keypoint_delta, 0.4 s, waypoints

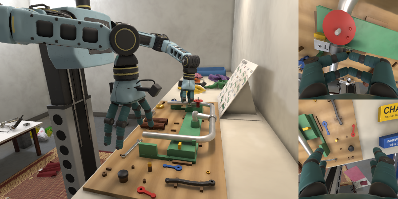R -59 199 438, -1 100 0, -54 0 -84, 112, tips 19 -66 131, 19 66 131, -19 66 131, -19 -66 131. L 174 291 931, -12 99 1, -6 0 -100, 0, tips 19 8 109, 19 -9 109, -19 -5 107, -19 6 107. Base. Camera 364, -2 26 96, 100 6 0

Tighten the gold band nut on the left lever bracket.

R500500500500500500500501500t500500500i500500500m500500500r500500500 L502500503498501530520501510t500494496i500509494m500505496r500495496 B500500500
